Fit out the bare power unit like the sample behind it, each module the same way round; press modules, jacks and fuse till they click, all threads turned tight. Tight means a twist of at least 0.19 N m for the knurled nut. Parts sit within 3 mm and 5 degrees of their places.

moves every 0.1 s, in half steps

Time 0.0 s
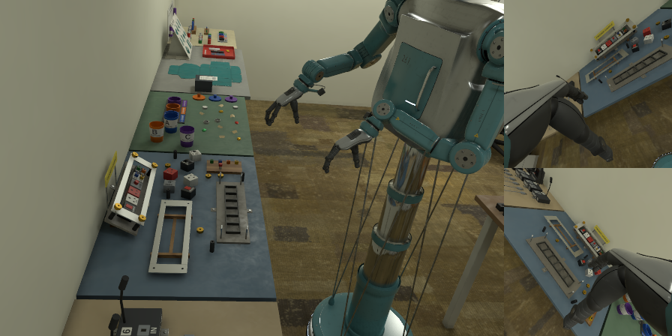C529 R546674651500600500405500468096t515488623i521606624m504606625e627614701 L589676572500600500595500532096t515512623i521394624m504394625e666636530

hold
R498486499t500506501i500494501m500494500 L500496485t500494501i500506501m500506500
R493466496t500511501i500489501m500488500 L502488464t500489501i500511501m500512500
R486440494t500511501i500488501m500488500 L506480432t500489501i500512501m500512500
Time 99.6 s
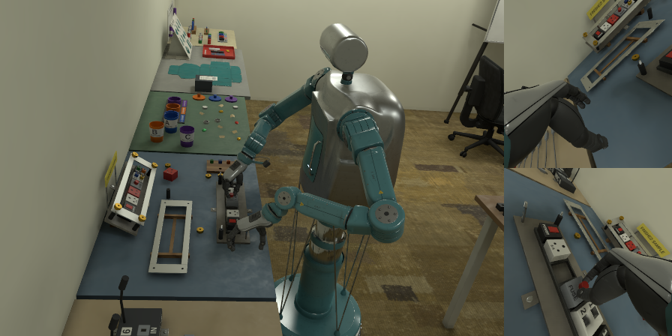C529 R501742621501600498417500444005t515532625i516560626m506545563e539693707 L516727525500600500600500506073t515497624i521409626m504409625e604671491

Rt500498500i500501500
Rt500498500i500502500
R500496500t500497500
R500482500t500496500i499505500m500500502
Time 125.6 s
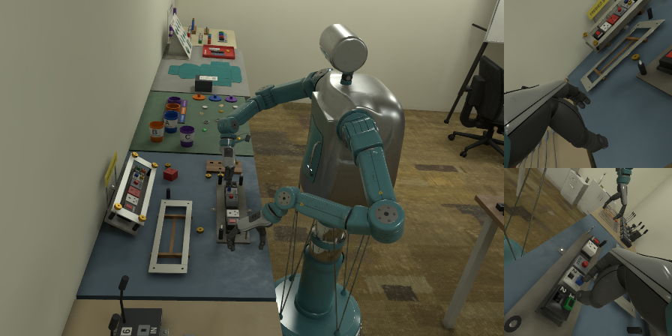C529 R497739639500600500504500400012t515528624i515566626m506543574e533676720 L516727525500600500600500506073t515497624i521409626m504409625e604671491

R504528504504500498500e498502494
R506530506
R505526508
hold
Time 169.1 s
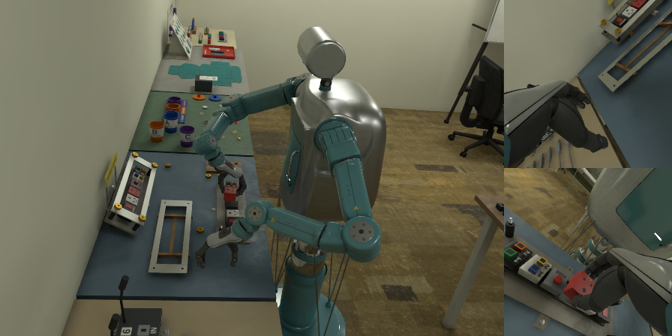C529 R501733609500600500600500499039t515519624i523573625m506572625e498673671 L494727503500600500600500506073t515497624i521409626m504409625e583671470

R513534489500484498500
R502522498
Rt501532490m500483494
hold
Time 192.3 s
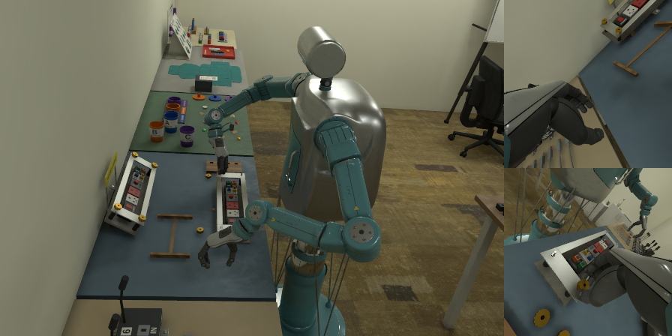C529 R488738660500600499532499405018t516529625i524563625m506562625e531665721 L494727504500600500600500507046t515484624i521423626m504422625e583672471

hold
hold
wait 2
R500502500
R500506500e496496500
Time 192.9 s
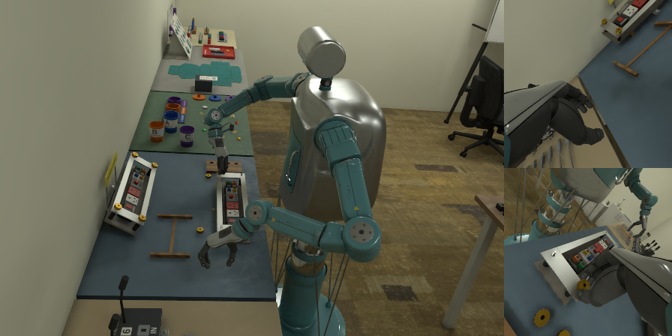C529 R488738660500600498532499405018t516529625i524563625m506562625e531665721 L494727504500600500600500507046t515484624i521423626m504422625e583672471

R500508500
R500504500500504500500
R502502500500526500500
R502500500500552500500
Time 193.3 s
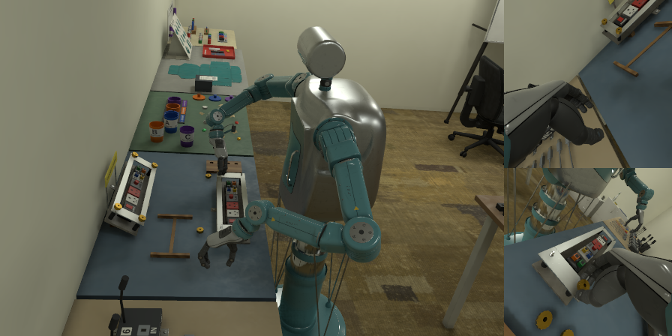C529 R488739660499600499520499402018t515529625i524563625m506562625e531664722 L494727504500600500600500507046t515484624i521423626m504422625e583672471

R500502500500576500500
R500502500502588500500
R500502502500584500500
R500502500498574500500
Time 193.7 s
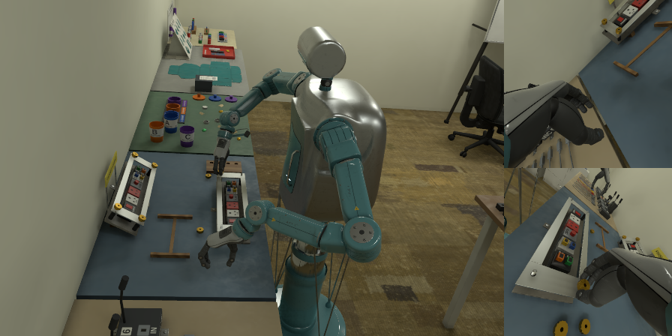C529 R488739660499600500462500407018t515530624i524563625m506562625e540660728 L495727503500600500600500507046t515484624i521423626m504422625e583672471

R502502500498568500500e529500510
R502502500500566500500
R500502500500564500500
R500500500500544500500
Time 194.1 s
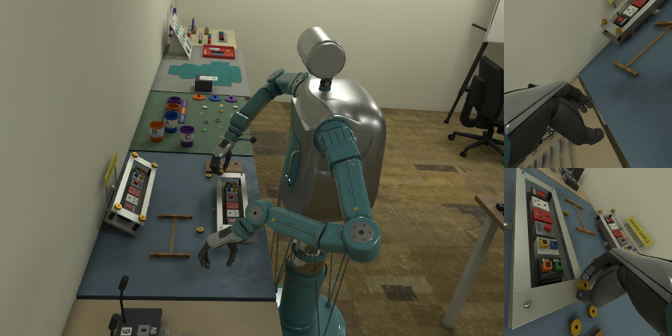C529 R488739660499600500426499433018t514530624i524563625m506562625e545660729 L494727503500600500600500507046t515484624i521423626m504422625e583672470

hold
R498502500500504500500
hold
R500500500
Rt501506499i500498500m500497499
Rt500501500i500499500m500499500
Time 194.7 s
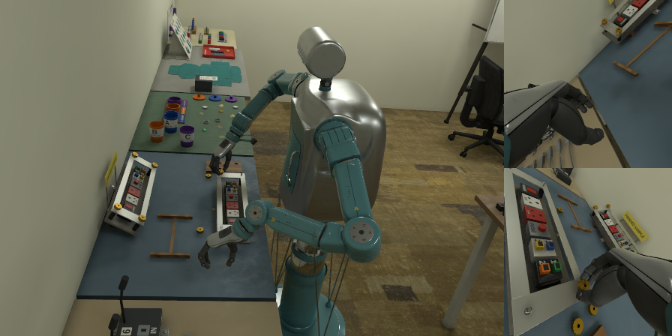C529 R488739660499600500423499436019t514529625i524563625m506563625e546661729 L494727504500600500600500507046t515484624i521423626m504422625e583672470

R500498500t500499500i500501500m500501500
Rt500499500i500502500m500502500
Rt500498500i500503500m500502500
R500496502t500498500i500503500m500503500
R500490502t501492500i500508500m500508500
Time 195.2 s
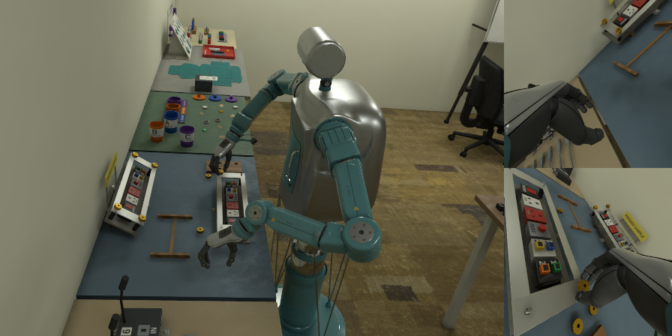C529 R488739660499600500423499436024t514527625i524566625m506565626e546661729 L494727504500600500600500507046t515484624i521423626m504422625e583672470

R500484500t501493500
R500478500t501495500
R500474500
R500476500
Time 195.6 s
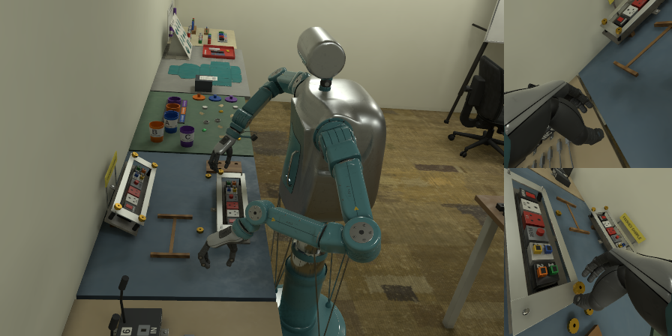C529 R488734660499600500423499436037t515520625i524573625m506572626e547658730 L494727504500600500600500507046t515484624i521423626m504422625e583672470

R500482500
R500490500
hold
hold
B499500500
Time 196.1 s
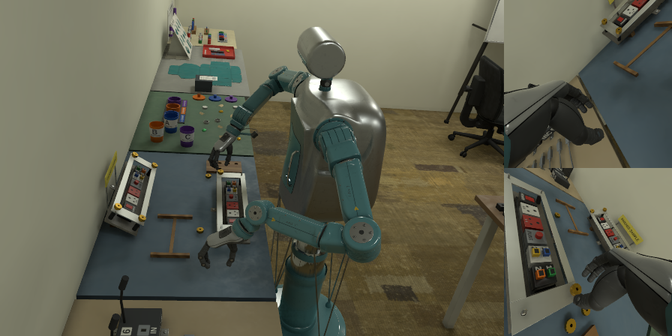C529 R488732660499600500423499436037t515520625i524573625m506573626e547657730 L494727504500600500600500507046t515484624i521423626m504422625e583672470

B492503500
R500500500 B479509500
B466516499
B458520499
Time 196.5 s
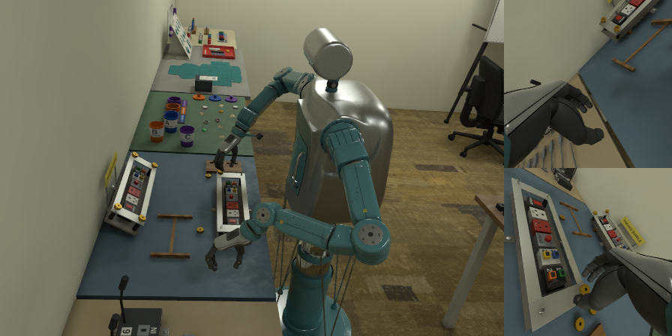C529 R496732657499600500423499436037t515520625i524573625m506573626e555657727 L502727501500600499600500507046t515484624i521423626m504422625e591672467

B458519499
B466515499
B480509499
hold
